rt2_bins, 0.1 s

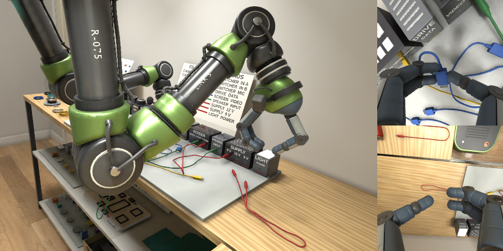R 372 -370 232, 0 0 -100, -18 98 0, 20, tips 0 -19 130, 12 18 131, -12 18 131. L 587 182 66, 33 9 -94, -62 -73 -29, 12, tips 0 19 128, 12 -10 130, -12 -11 131. Base. Camera -96 -604 447, 67 66 -33, 72 -69 7

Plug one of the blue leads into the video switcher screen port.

0 128 128 128 128 128 128 214 128 128 128 128 128 128 128 128 128 128 130 128 136 122 107 255 128 128 128 128 128 128 128 128 128 128 128 128
